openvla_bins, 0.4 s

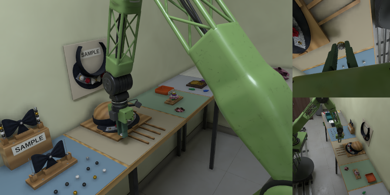R -98 163 943, 4 92 38, 68 25 -69, 21. Base. Camera 558, -4 -92 -38

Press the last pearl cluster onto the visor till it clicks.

93 99 173 130 177 149 0 128 128 128
